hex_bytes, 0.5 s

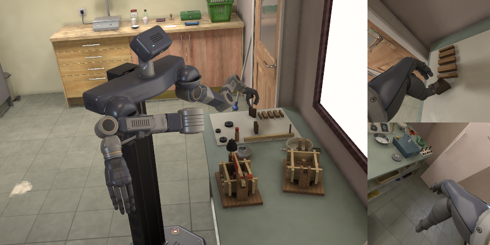R -235 757 913, 0 100 0, 34 0 -94, 96, tips 15 -12 123, 21 106 124, 4 106 125, -13 107 122, -28 104 102. L 376 1028 2097, 12 99 6, -87 13 -48, 27, tips 15 -26 125, 24 -67 126, 6 -67 125, -10 -40 66, -22 -39 59. Base. Camera 1908, -3 48 88, 100 7 0

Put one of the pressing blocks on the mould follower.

8028048018008008000008008008008008008008008008008008008008008008008087FE810800800800B70800800800800800800800800800800800800800800800800800800
